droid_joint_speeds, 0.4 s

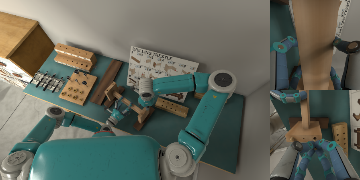R joints 84 60 -84 130 -92 77 -8, 335 -189 198, 0 0 -100, 9 -100 0, 1, tips 0 -7 122, 7 0 122, 0 8 123, -7 0 123. L joints 53 17 -107 95 -54 -70 -18, 397 -68 88, 78 -62 -2, 45 54 71, 78, tips 0 48 123, 44 0 123, 0 -43 122, -49 0 122. Torso joints 571. Base. Camera 28 -166 1025, 44 4 -90, -4 -100 -7

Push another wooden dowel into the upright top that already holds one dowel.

[-0.05, -0.02, -0.03, -0.01, -0.07, -0.02, 0.01, 1.00, 0.000, 0.000, 0.000, 0.000, 0.000, 0.000, 0.000, 0.000, 0.000, 0.000, 0.000, 0.000, 0.00, 0.00, 0.00, 0.00, 0.00, 0.00, 0.00, 0.50, 0.000, 0.000, 0.000, 0.000, 0.000, 0.000, 0.000, 0.000, 0.000, 0.000, 0.000, 0.000, 0.000, 0.000, 0.000, 0.000]
